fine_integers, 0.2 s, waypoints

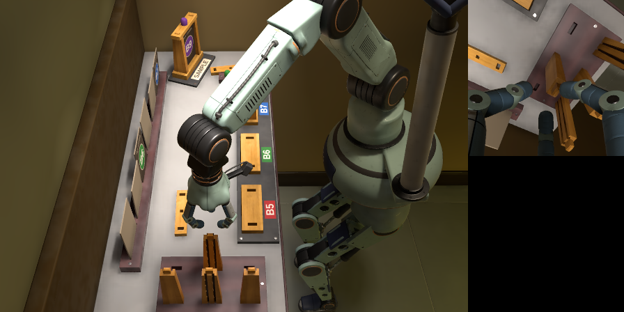R 391 355 213, 0 -1 -100, 0 100 -1, 35, tips 0 -25 147, 22 13 146, -22 13 147. Base. Camera 336 952 1095, 0 -66 -75, -100 0 -1
39086,35550,21289,-61,-31389,228,3467,0,-2533,14652,2174,1303,14636,-2196,1264,14669,0,0,0

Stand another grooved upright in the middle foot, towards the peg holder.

39537,37802,12615,81,-31428,-109,3412,0,-2555,14627,2150,1291,14649,-2077,1261,14568,-53,6,-1
